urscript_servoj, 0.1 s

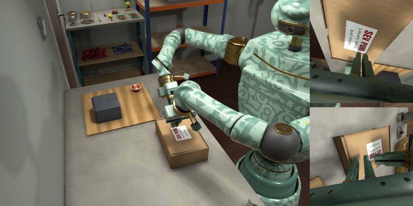R joints 105 79 -99 126 130 -63 -115, 419 -223 958, 12 63 -77, 15 75 64, 14. L joints 101 -2 -89 81 -105 78 -42, 456 -167 958, -5 -43 -90, 98 -19 3, 5. Torso joints 261. Base. Camera 857 437 1575, -38 -72 -58, -87 49 -4
servoj([1.8395, 1.3823, -1.7272, 2.1973, 2.2761, -1.0952, -1.9999]) # right
rq_move(223) # right
servoj([1.7715, -0.0270, -1.5554, 1.4138, -1.8331, 1.3688, -0.7413]) # left
rq_move(242) # left
set_torso([0.261])
set_base([0.000, 0.000, 0.0000])

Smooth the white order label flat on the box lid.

servoj([1.9023, 1.4453, -1.6657, 2.1797, 2.4193, -1.2488, -1.9840]) # right
rq_move(131) # right
servoj([1.8384, 0.0421, -1.5181, 1.4620, -1.7856, 1.4309, -0.7755]) # left
rq_move(150) # left
